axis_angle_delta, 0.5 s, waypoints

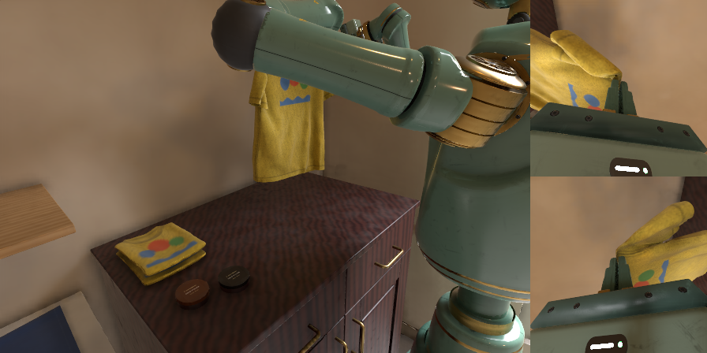R 537 -143 502, 93 13 -34, -34 -5 -94, 3. L 539 123 502, 93 -13 -34, 34 -4 94, 4. Base. Camera -78 726 487, 69 -63 -35, -69 -72 -6

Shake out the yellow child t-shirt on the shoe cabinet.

right position: 0.0 0.0 0.0; rotation: -0.30 -0.20 -0.93 0.1; gripper: 0.5
left position: 0.0 0.0 0.0; rotation: 0.34 -0.46 0.82 0.1; gripper: 0.6
base: 0.0 0.0 0.0
